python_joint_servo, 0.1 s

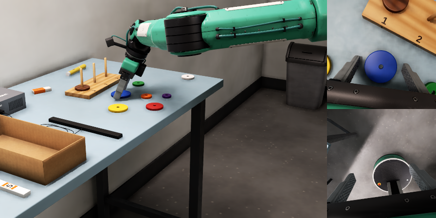R joints 102 7 -76 79 -81 107 -105, 575 58 316, 0 0 -100, 0 -100 0, 110. L joints 54 80 -65 81 63 -71 -106, 544 739 15, 15 36 -92, 92 -38 0, 86. Torso joints 587. Camera -890 985 510, 90 -25 -36, -26 -96 0
right.servo_j([1.773, 0.123, -1.318, 1.383, -1.419, 1.876, -1.833])
right.gripper.move(0.110)
left.servo_j([0.942, 1.397, -1.129, 1.412, 1.102, -1.234, -1.857])
left.gripper.move(0.086)
torso.move(0.587)

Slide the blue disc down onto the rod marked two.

left.servo_j([0.944, 1.396, -1.129, 1.411, 1.103, -1.237, -1.859])
left.gripper.move(0.054)
